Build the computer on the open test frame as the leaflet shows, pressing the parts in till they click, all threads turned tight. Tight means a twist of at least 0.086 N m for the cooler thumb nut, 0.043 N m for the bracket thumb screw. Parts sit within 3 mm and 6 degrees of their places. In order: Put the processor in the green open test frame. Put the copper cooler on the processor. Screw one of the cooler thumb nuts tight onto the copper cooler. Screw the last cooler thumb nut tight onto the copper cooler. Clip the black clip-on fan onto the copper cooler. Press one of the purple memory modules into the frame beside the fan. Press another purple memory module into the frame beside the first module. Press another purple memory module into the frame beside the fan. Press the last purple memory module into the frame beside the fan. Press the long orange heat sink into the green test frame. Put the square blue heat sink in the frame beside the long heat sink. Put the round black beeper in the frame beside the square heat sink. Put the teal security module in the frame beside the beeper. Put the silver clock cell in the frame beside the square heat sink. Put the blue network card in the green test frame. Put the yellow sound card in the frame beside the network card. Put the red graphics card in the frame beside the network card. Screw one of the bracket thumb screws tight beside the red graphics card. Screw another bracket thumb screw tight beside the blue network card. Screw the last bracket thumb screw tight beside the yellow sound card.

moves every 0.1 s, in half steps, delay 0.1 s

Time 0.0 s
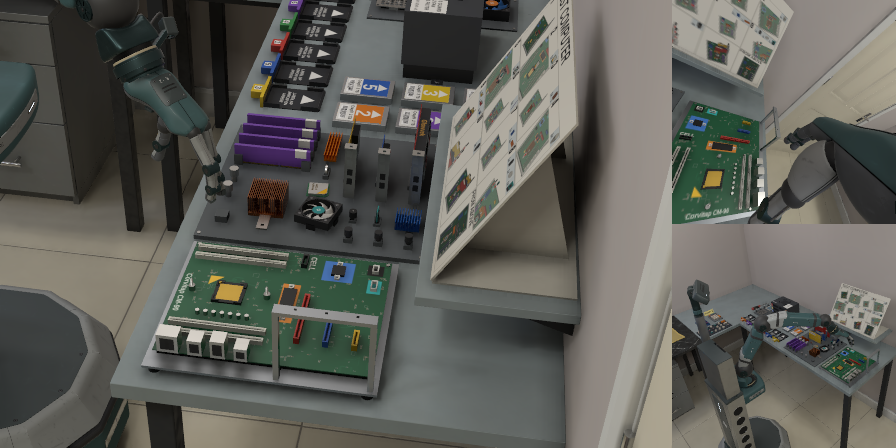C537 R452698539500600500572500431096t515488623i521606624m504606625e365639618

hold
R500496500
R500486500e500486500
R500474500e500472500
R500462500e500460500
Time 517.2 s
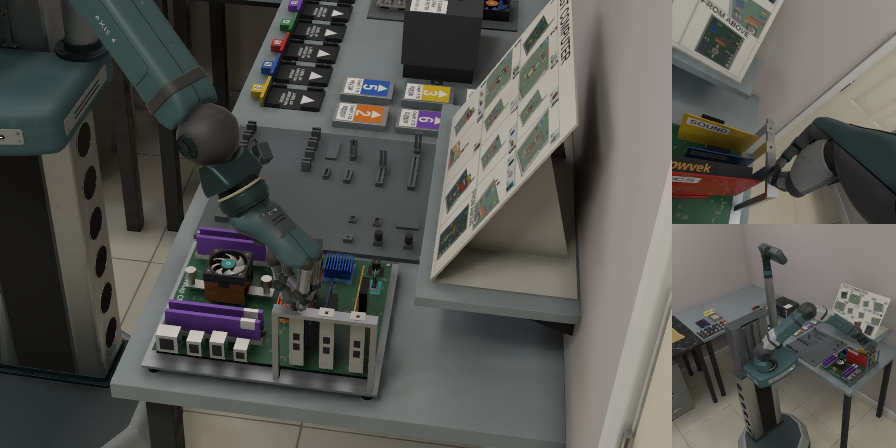C537 R488724507504600497578495438002t515535624i516558625m507545563e405623568

Rt496497500i504504500
Rt492500500i508500500m500500502
Rt489504500i509496500m500499502
Rt492506500i507494500
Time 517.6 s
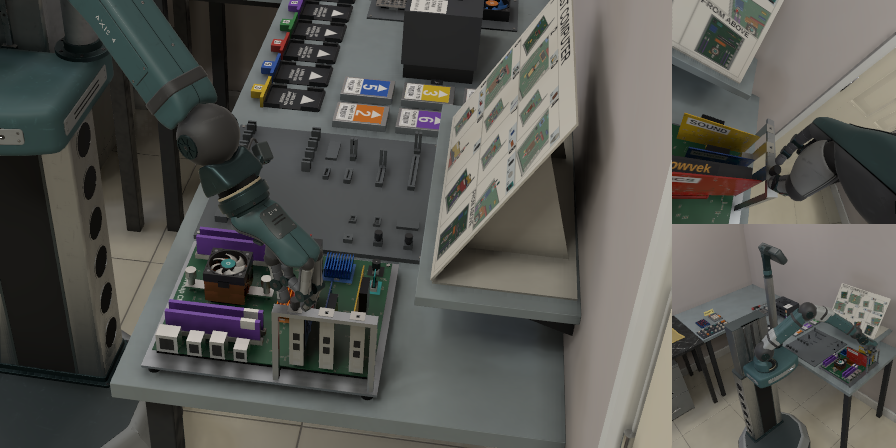C537 R489724507504600497578495438007t511531624i520562625m507545566e405623568

Rt498507500i502493500m500500502
Rt505509499i497491498
Rt508510499i495490497
Rt509506499i496493497
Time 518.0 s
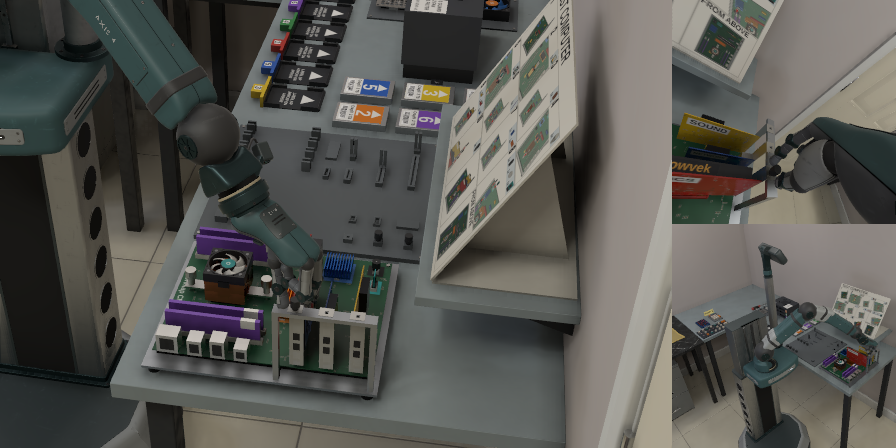C537 R489724507504600497578495438000t506539624i526554625m507544568e405623568

hold
Ri497493497m500500501
Rt508505498i496493497
Rt509506498
Rt510506498i496492497
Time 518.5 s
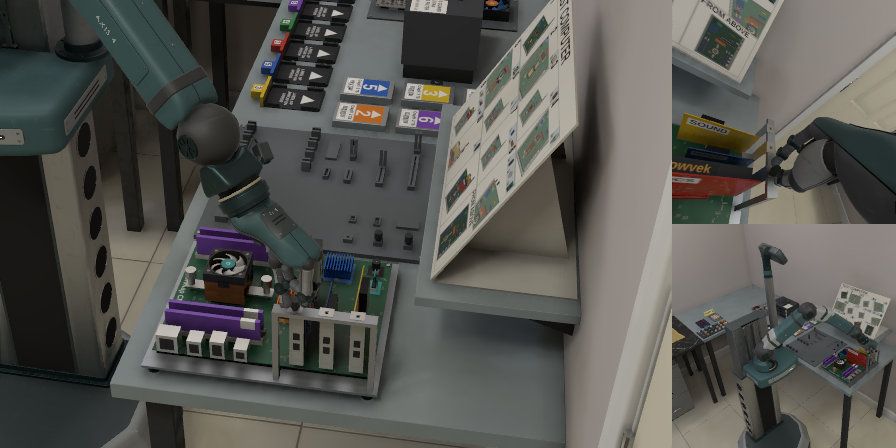C537 R489724507504600497578495438000t507539624i522555626m507544569e405623568

Rt511507498
Ri498491497
hold
Rt507496501i498502500
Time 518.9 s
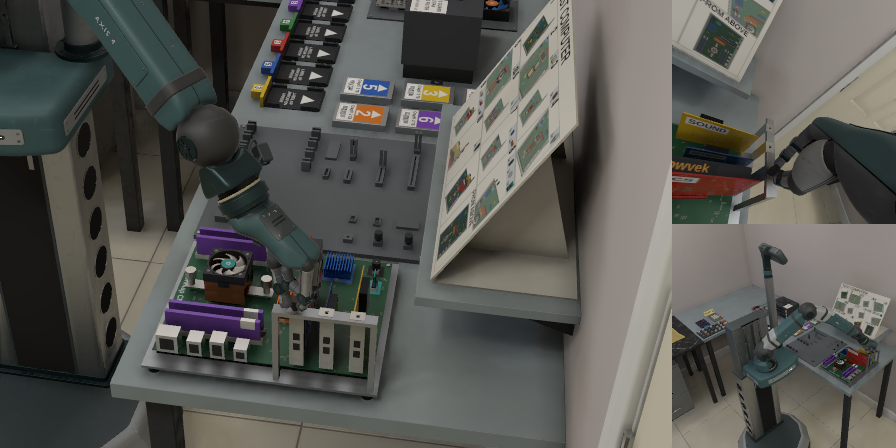C537 R488724506504600497578495438000t510539624i518556626m507544569e405623568

Rt507493501i498505500
Rt507492501i499506500
Rt500496500i501503500
Rt493499500i506501500
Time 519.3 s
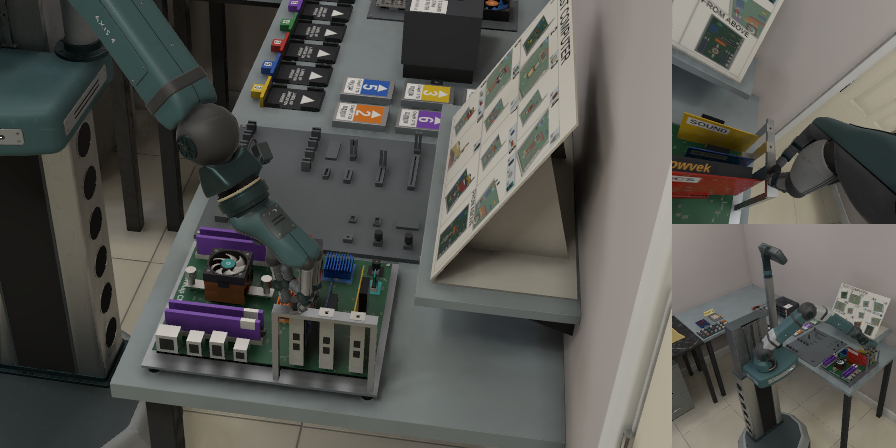C537 R489724507504600497578495438006t516531625i516561626m507544569e405623568

Rt489503500i510497500
Rt490506500i510495500
Rt495507499i505494499
Rt502508499i499492498
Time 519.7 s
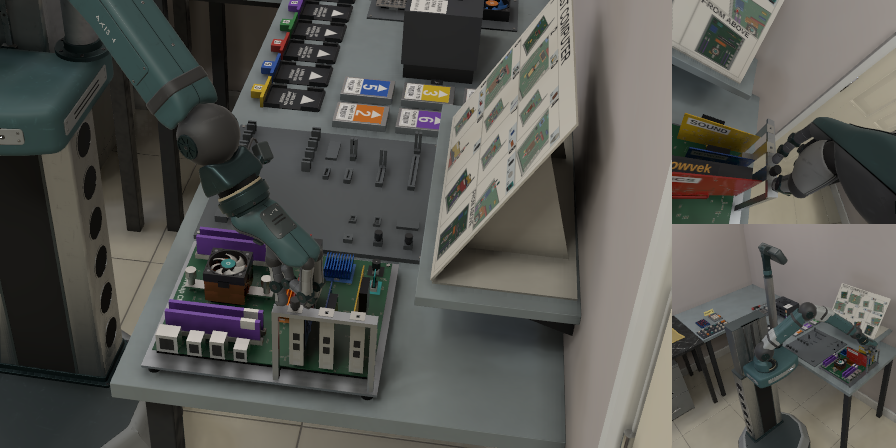C537 R489724507504600497578495438004t506533625i526559626m507544569e405623568

Rt507510498i495490497
Rt508509498i495490497
Rt508505499i496493498
hold
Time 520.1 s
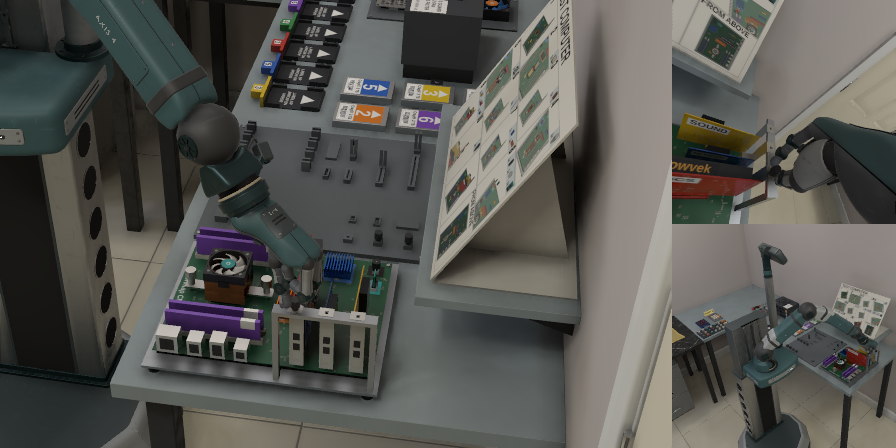C537 R489724507504600497578495438000t507540624i524554625m507544569e405623568

Rt509505499i497493497
Ri496493497
Rt510506498
Ri497492497
Rt511507497i498491496
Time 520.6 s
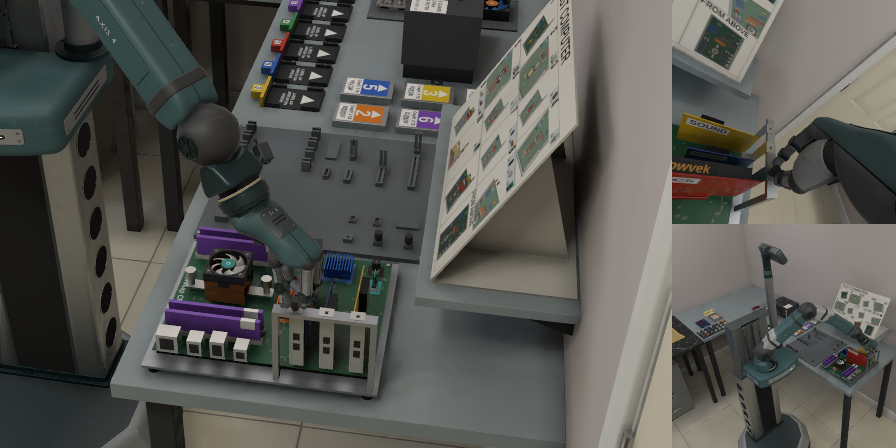C537 R489724507504600497578495438000t508539624i520556626m507544569e405623568

hold
hold
Rt507503499i500495498
Rt507496501i499502500
Rt507492501i498506500
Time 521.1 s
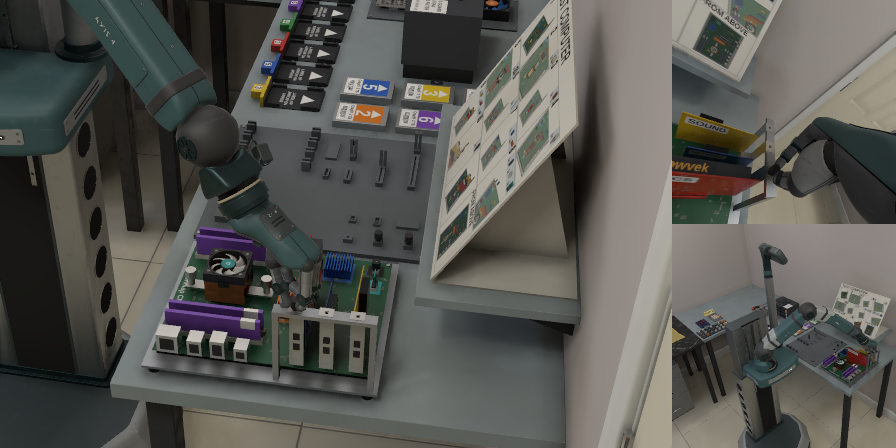C537 R488724506504600497578495438000t510538623i517556625m507544569e405623568

Rt506493501
hold
Rt500498500i500501500
Rt499499500
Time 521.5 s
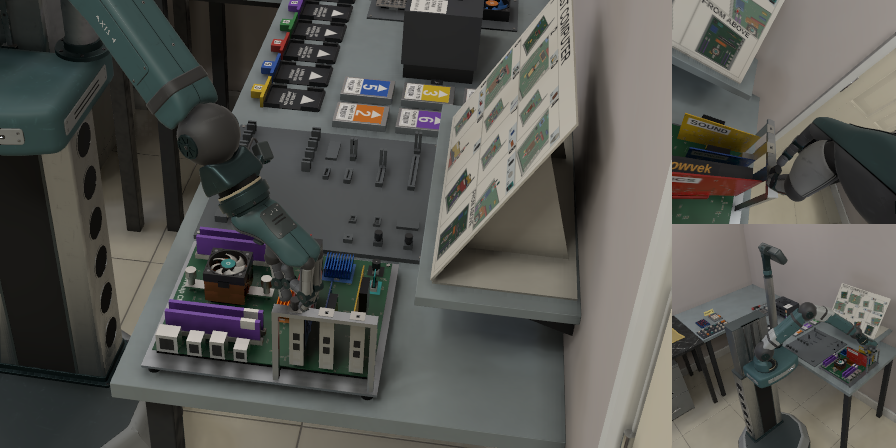C537 R489724507504600497578495438008t516530624i515562625m507544569e405623568

Rt500501500
Rt499500500i500501500m500500502
Rm499500502
Rm499500502
Rt500504500i500496500m500499504
Rm500499503
Ri500496500
Rt500504500i501496500
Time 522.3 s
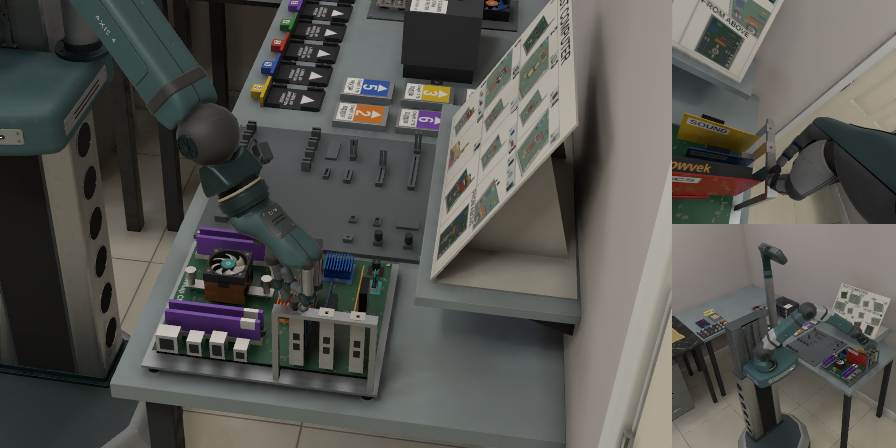C537 R489724507504600497578495438004t515533624i516560625m506543574e405623568

Rt500499500i500499500
Rt500503499i500497499
Rt500507497i501493497m500500497
Rt500509497i501492497
Rm500500497
Rt501508498m500500497
Rm500500497
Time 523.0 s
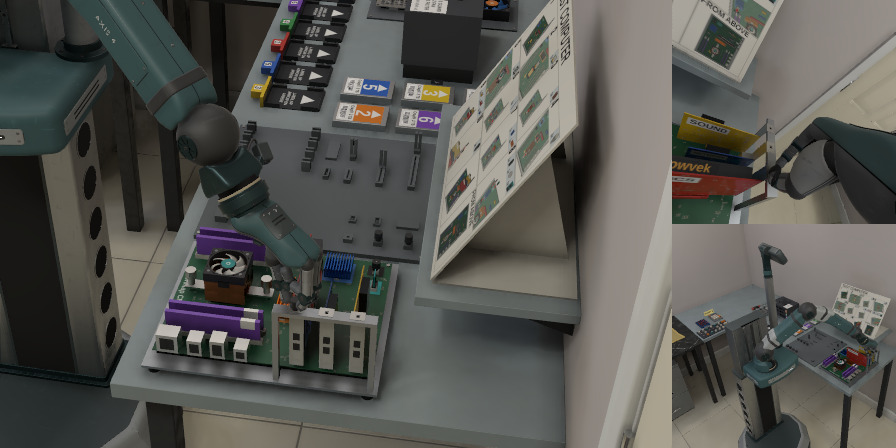C537 R488724507504600497578495438001t515534624i516558625m506544571e405623568

Rm500500497
hold
Ri501492498m500500497
hold
hold
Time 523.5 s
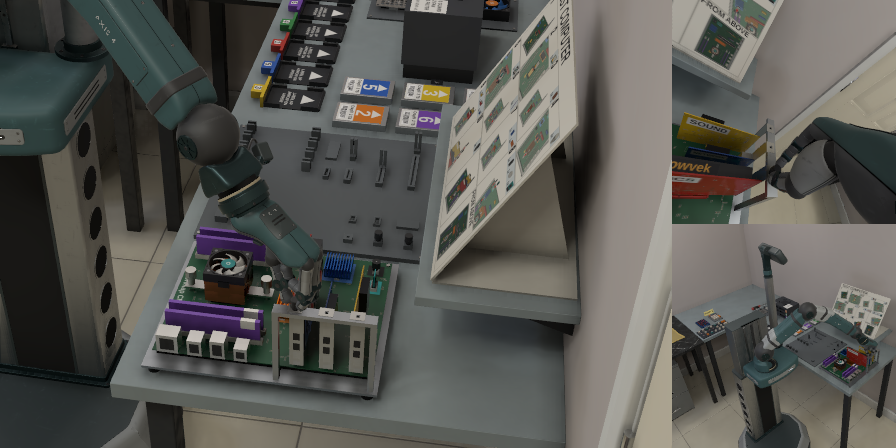C537 R488724507504600497578495438001t515535624i516558625m506544567e405623568

Rm500500497
hold
hold
Rm500501499
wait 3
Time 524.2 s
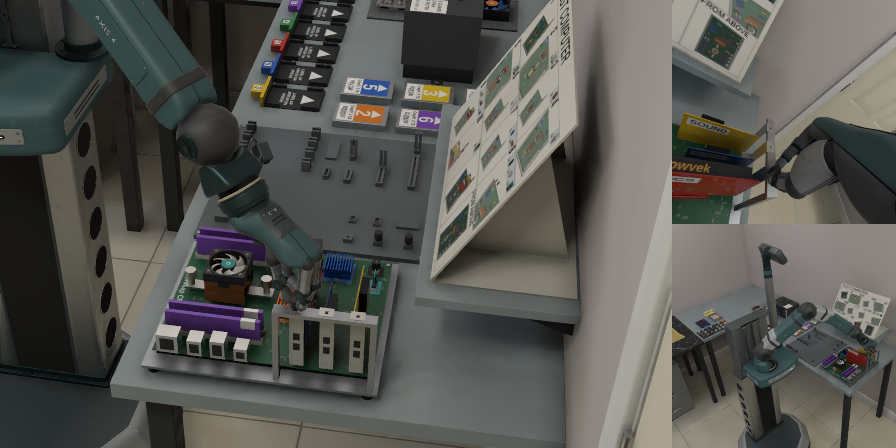C537 R489724507504600497578495438002t515534624i516558625m507545563e405623568

Rt501504498i501496498m500500501
Rt500496500i500504500m500500502
Rt498495500i501505500m500499503
Rt495497500i505503500m500499503
Rt491501500i509499500
Rt490505500i510495500m500500502
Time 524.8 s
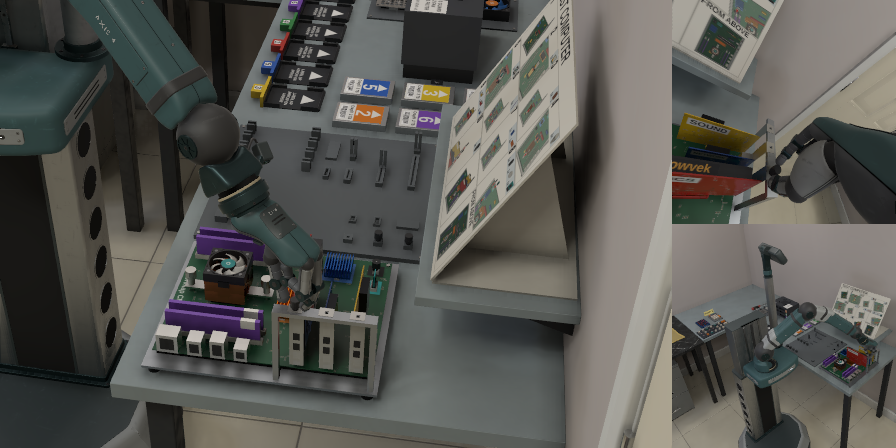C537 R489724507504600497578495438007t510531624i521561625m507544567e405623568

Rt493506500i506494500
Rt499507500i500493499
Rt506509499i496491498m500500501
Rt509510498i495490497
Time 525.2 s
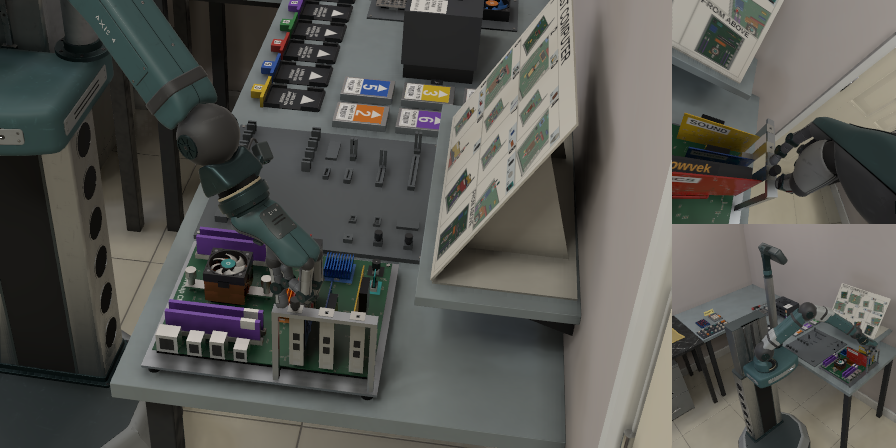C537 R489724507504600497578495438000t506539624i526554625m507544568e405623568

Rt508505499i496493498m500500501
hold
Rt508505499i496493497
Rt509506499m500500501
Rt509506498i496493497
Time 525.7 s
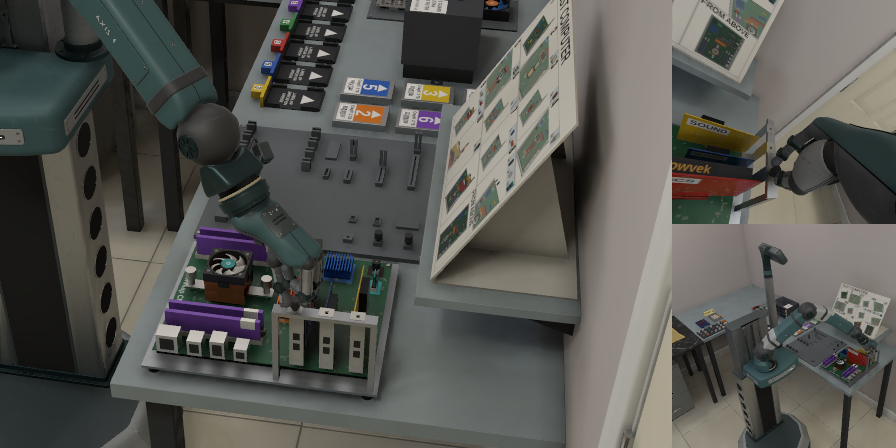C537 R489724507504600497578495438000t507539624i522555626m507544569e405623568

Rt510506498
Rt511507497i497491496
hold
hold
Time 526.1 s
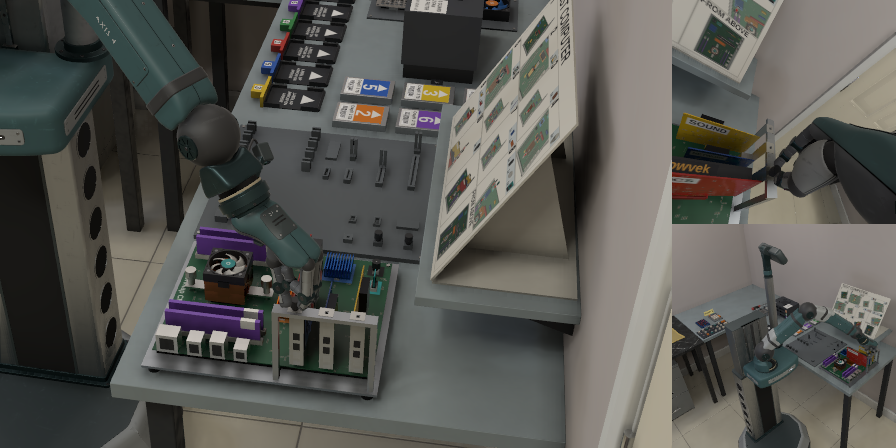C537 R489724506504600497578495438000t509538623i517556625m507544570e405623568

Rt507495501i499502500
Rt507492501i499505500
Rt506492501i499505500
Rt499496500i502503500
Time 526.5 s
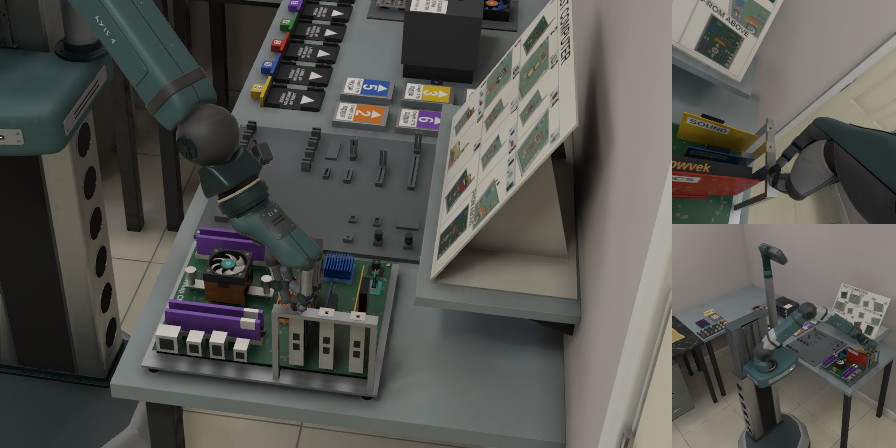C537 R489724507504600497578495438006t516531624i516560625m507544570e405623568

Rt492500500i507500500
Rt489504500i511497500
Rt490506500i509495500
Rt496507500i503494500
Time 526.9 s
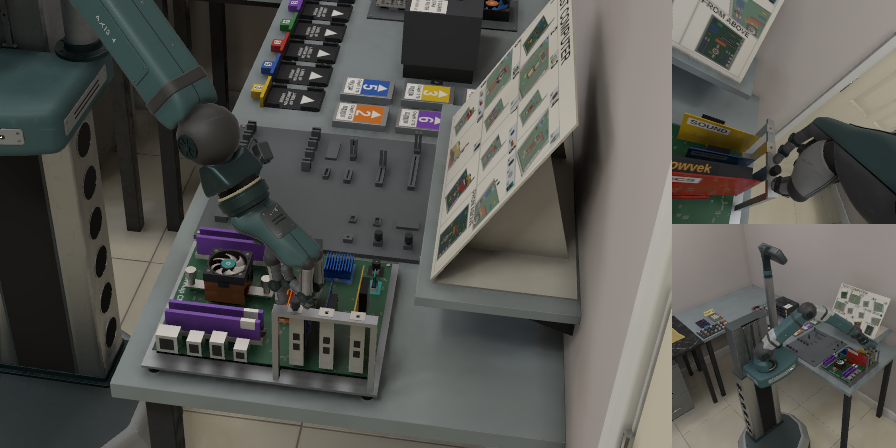C537 R489724507504600497578495438005t507532624i525559625m507544570e405623568

Rt503509499i497491498
Rt508510499i495489497
Rt509506500i496492498
Rt508505499i497493498
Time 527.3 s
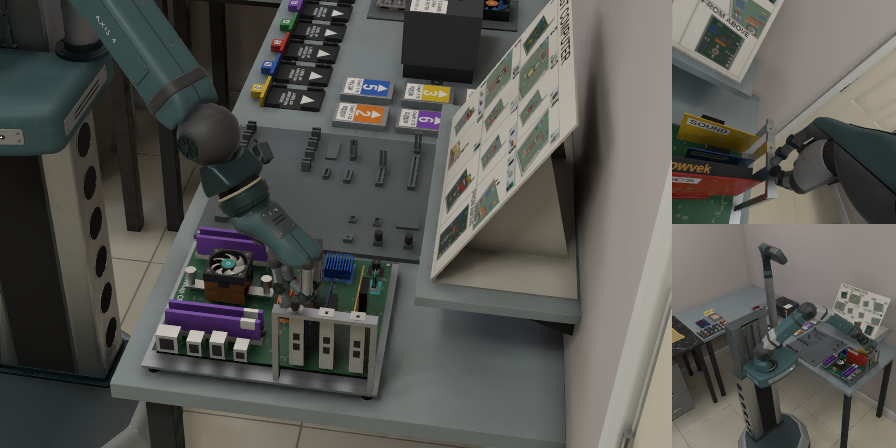C537 R489724507504600497578495438000t507539624i524554625m507544570e405623568

Rt508505499i497493497
Rt508505498i496493496
Rt509506498
Rt510506498i496492497
Rt511506498
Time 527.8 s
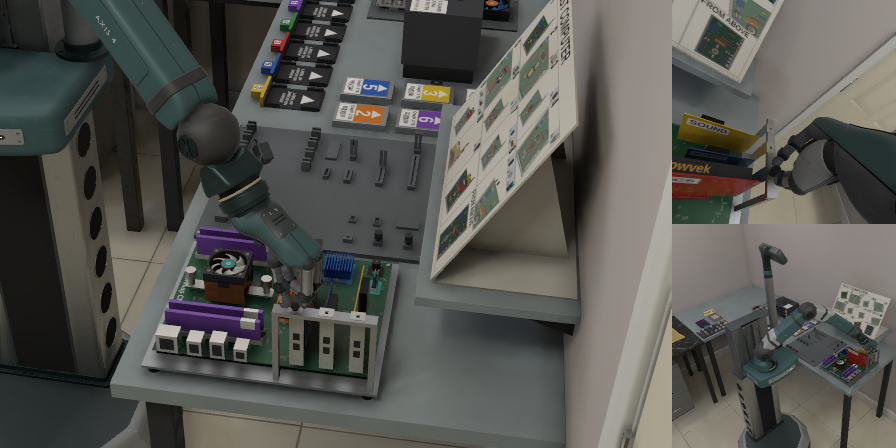C537 R489724507504600497578495438000t508539623i521556625m507544570e405623568

Ri498491497
Ri499490496
Rt507506498
Rt507501499i500496498
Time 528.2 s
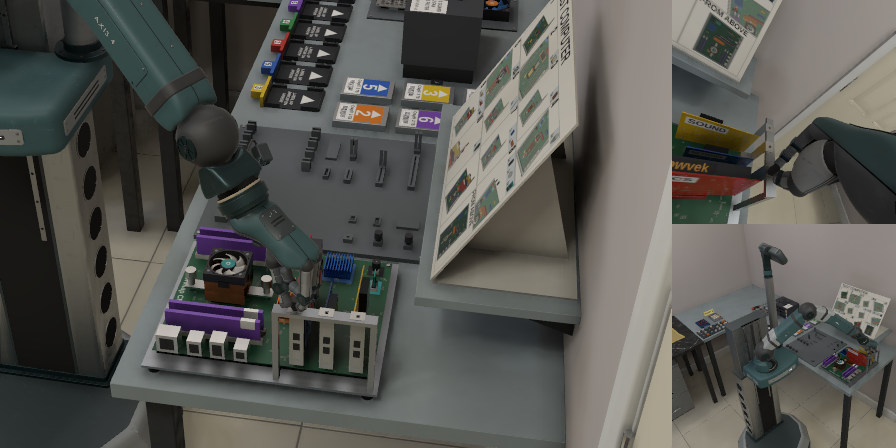C537 R488724506504600497578495438000t510538623i517556625m507544570e405623568

Rt507494501i499503500
Rt507492501i499506500
hold
Rt501497500
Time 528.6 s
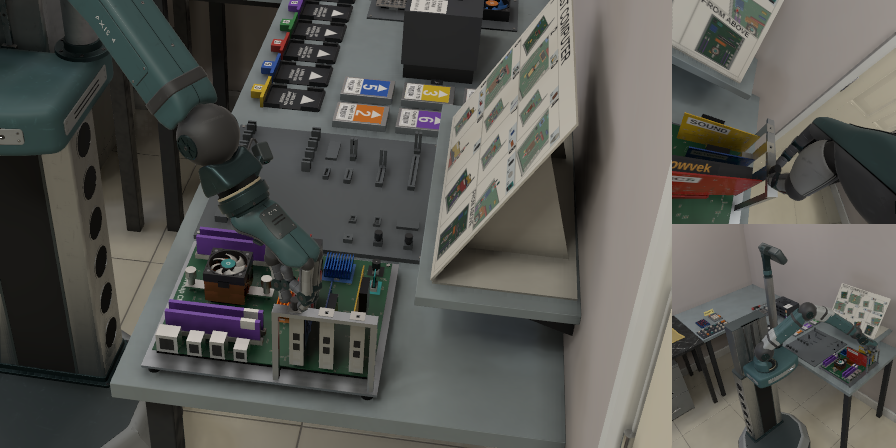C537 R489724507504600497578495438005t516532624i516560625m507544570e405623568

hold
Rt499499500
Rt500501500
Rt499500500i500501500m500499503
Rm500499504
hold
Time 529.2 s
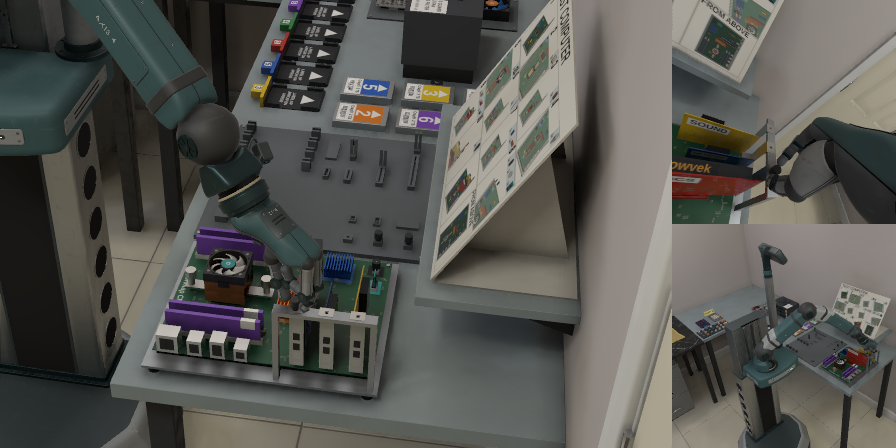C537 R489724507504600497578495438007t516530624i516562625m507543572e405623568

R500502500
R501502502t500500501
R501502502
hold
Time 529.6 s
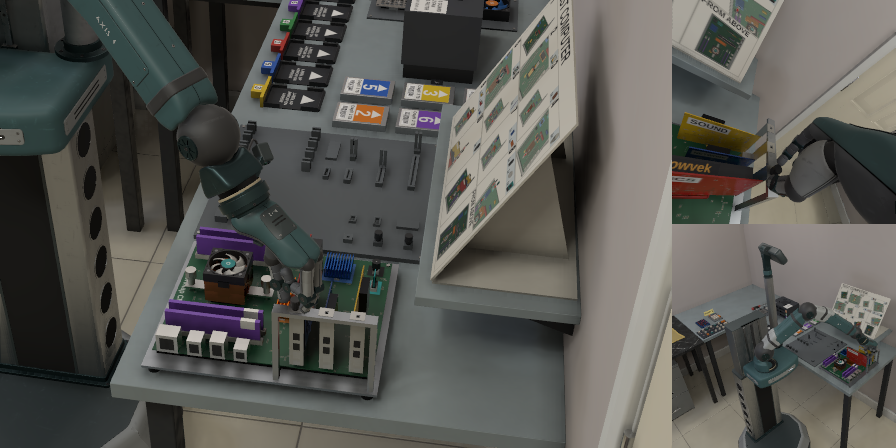C537 R489724507504600497578495438008t515530624i516563625m507543574e405623568

hold
Rt500503500i500498500
Rt500506500i500496500
Rt500506500i500496500
Rt500506500i500495500
Rt500500499i501495500
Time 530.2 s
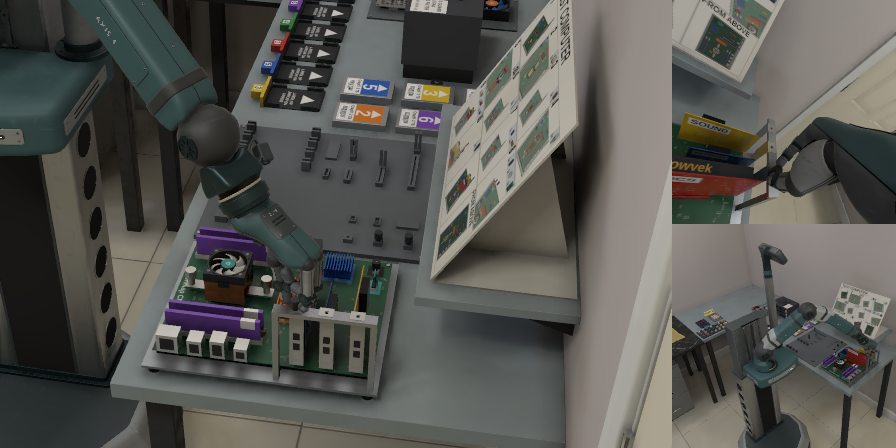C537 R489724507504600497578495438003t515534625i516560625m507543574e405623568

Rt500504498i500498499
Rt501509497i501495498m500500499
Rt501513497i501492497m500500497
Rt501511497
Rm500500497
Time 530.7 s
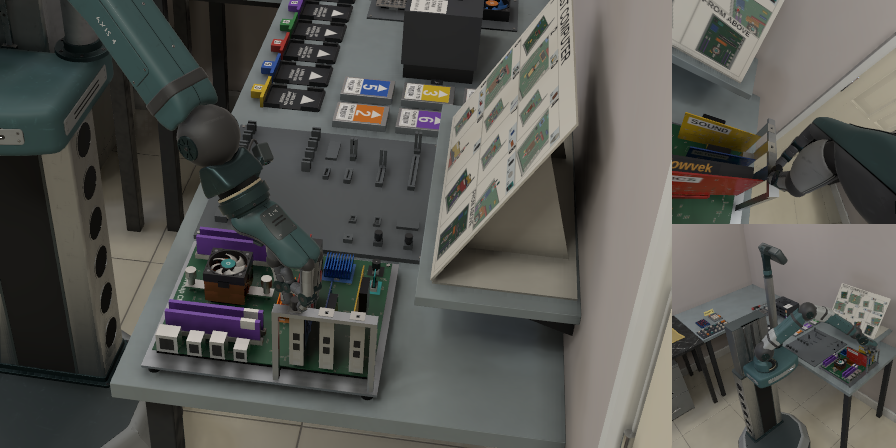C537 R489724507504600497578495438001t515535624i516558625m507543573e405623568

Rm500500497
Rm500500497
Rm500500497
hold
Rm500500497
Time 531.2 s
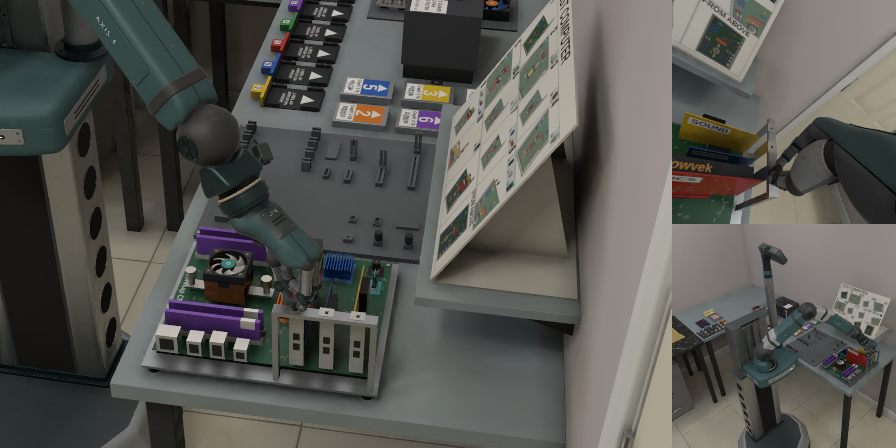C537 R489724507504600497578495438001t515535625i516558625m507543567e405623568

hold
Rm500500497
hold
hold
Rm500501499
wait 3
Rt501507498i501493498m500500501
Rt500498500i500502500m500500502
Rt499495500i500505500m500500503
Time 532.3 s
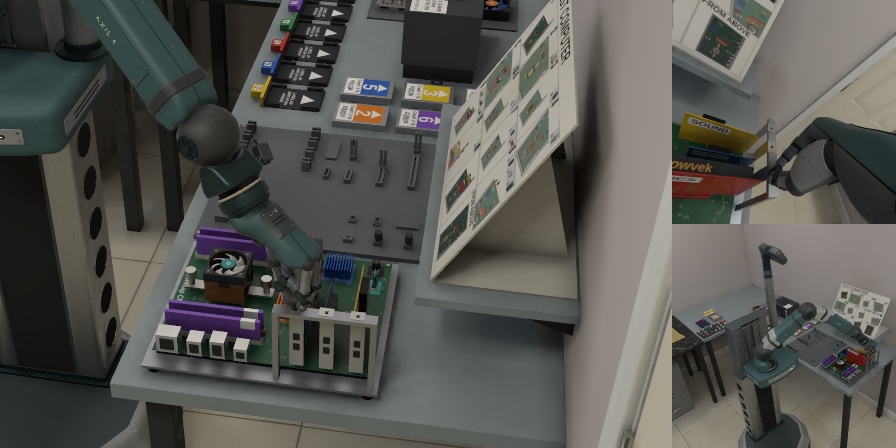C537 R489724507504600497578495438001t515535625i516558625m507544564e405623568

Rt496497500i504504500
Rt492500500i508501500m500500502
Rt490504500i510497500m500499502
Rt491505500i508495500
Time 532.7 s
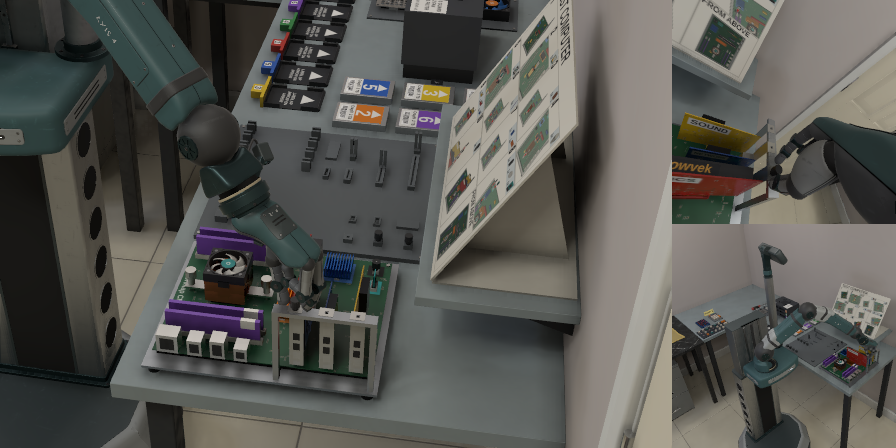C537 R489724507504600497578495438005t508532625i524561625m507544567e405623568

Rt497507499i502494499m500500502
Rt504509499i497491498
Rt509511498i495489497
Rt509506500i496493499
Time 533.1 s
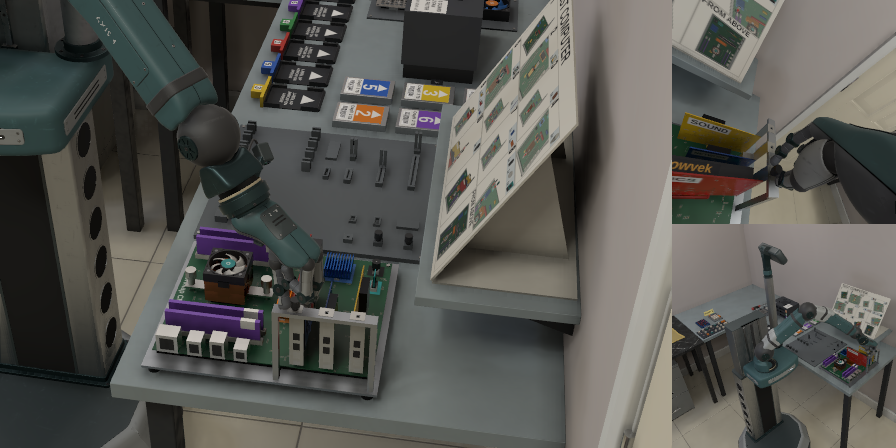C537 R489724507504600497578495438000t506540624i525554625m507544569e405623568

Rt509505499i497494498m500500501
Ri497494498
Rt509506498i497494497
Rt510507498i496494497
Rt511507498
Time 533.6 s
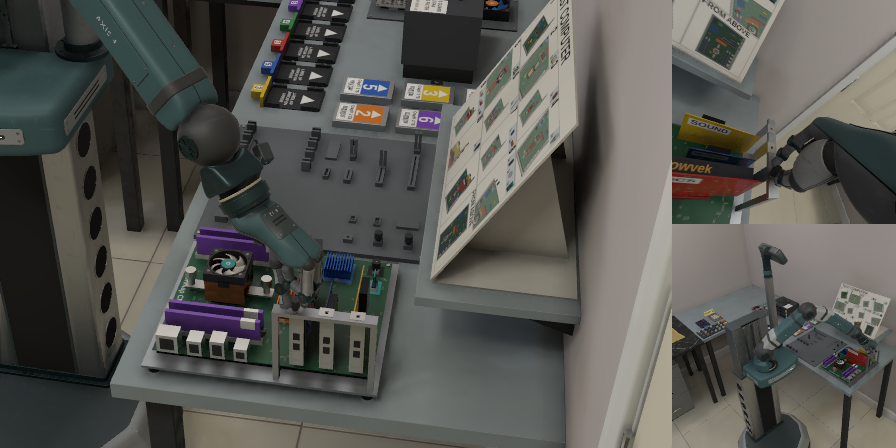C537 R489724507504600497578495438000t506539624i522555625m507544570e405623568

Ri497492497
Rt512508498i498492497
hold
Rt509497501i498502500
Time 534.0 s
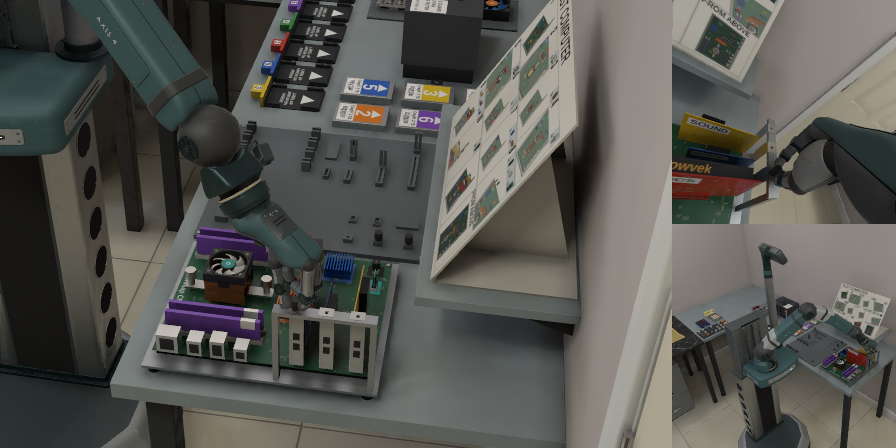C537 R489724506504600497578495438000t508538624i517557625m507544570e405623568

Rt508494501i499505500
Rt508493501i499506500
Rt502496500i501504500
Rt494499500i506501500
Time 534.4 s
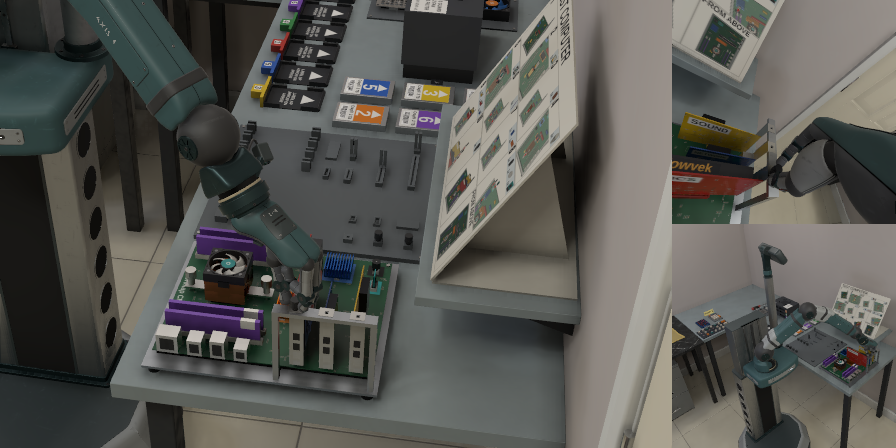C537 R489724507504600497578495438005t516533625i516561625m507544570e405623568

Rt489503500i510497500
Rt489505500i510495500
Rt494506499i505494499
Rt501508499i499492499
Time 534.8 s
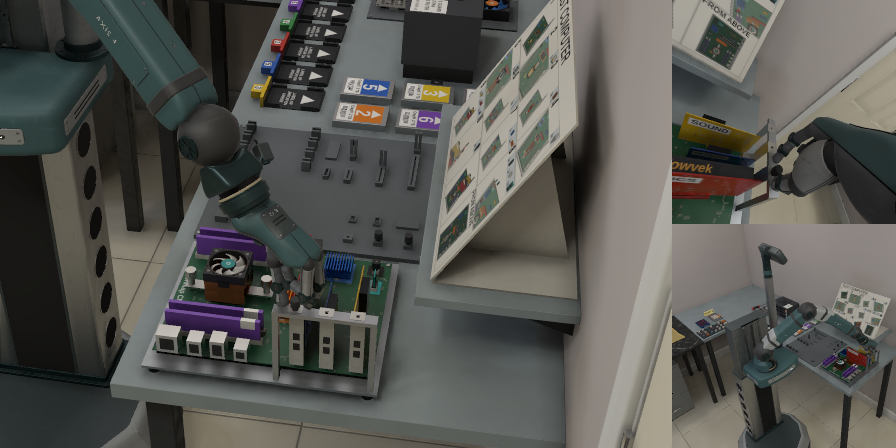C537 R489724507504600497578495438002t505534625i527559626m507544570e405623568

Rt507510499i495490498
Rt508510498i495490497
Rt509506499i497494498
Ri497494498
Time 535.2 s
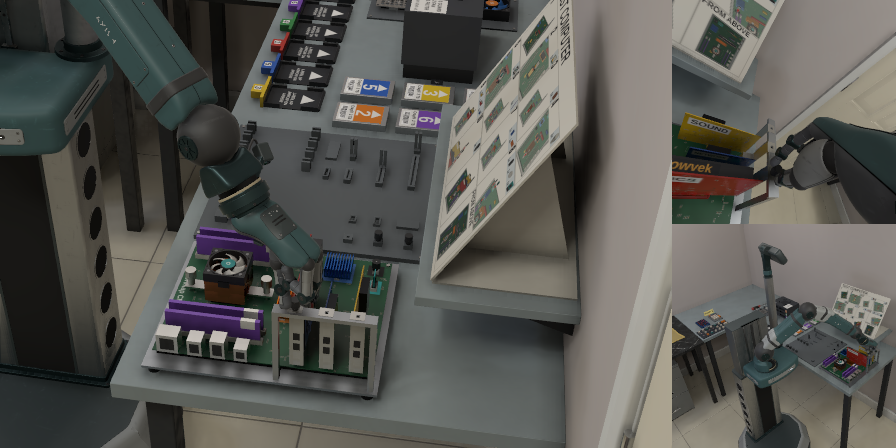C537 R489724507504600497578495438000t506540624i524554625m507544570e405623568

Rt509506499
Rt509506498i496494497
Rt510507498
Rt511507497i496493496
Rt512508498i497492497
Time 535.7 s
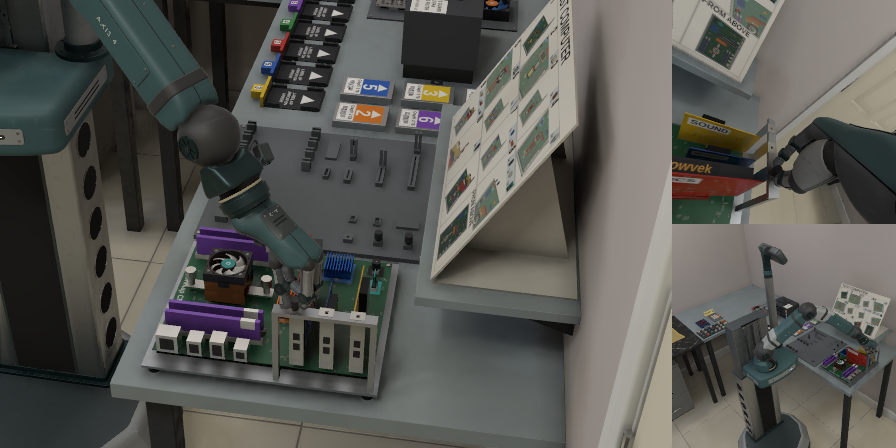C537 R489724507504600497578495438000t507538624i520556625m507544570e405623568

hold
hold
Rt508505499i501494498
Rt507497500i500501499
Rt507492501i499506500
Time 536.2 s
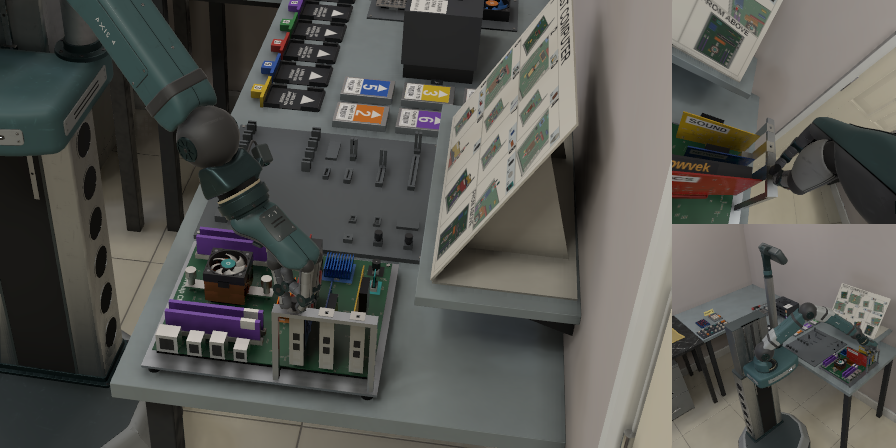C537 R488724506504600497578495438000t509538624i516557625m507544570e405623568

hold
hold
Rt500499500
Ri500501500
